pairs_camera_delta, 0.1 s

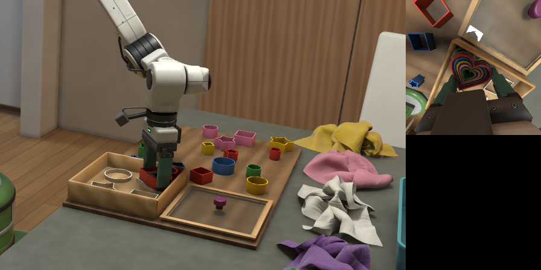R -106 90 1538, -11 94 32, 41 33 -85, 78. Base. Camera 643, 11 -94 -32

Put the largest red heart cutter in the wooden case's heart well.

position x=-1 y=+8 z=+3 rotation rx=+0.0 ry=+0.0 rz=-0.1 grip=+15 | base forward=+0 left=+0 turn_left=+0.0
